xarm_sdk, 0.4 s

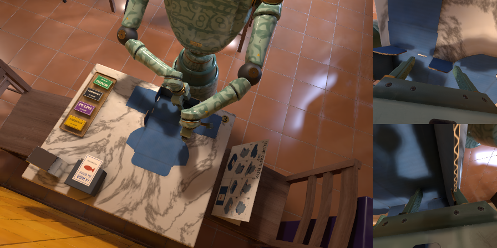R 412 52 767, 4 38 -92, -100 5 -2, 64. L 542 106 803, -18 0 -98, 98 -4 -18, 96. Base. Camera 979 150 1857, -40 -5 -92, -32 94 8
right.set_servo_cartesian([411.7, 51.5, 766.7, -178.6, 22.5, -92.2])
right.set_gripper_position(496)
left.set_servo_cartesian([542.5, 106.5, 802.9, -169.8, 0.5, 87.9])
left.set_gripper_position(742)
base.move(0.0, 0.0, 0.0)

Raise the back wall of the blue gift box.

right.set_servo_cartesian([411.8, 51.4, 761.3, -179.5, 22.4, -92.5])
left.set_servo_cartesian([522.7, 108.2, 821.4, -169.6, 0.5, 87.9])
base.move(0.0, 0.1, 0.0)
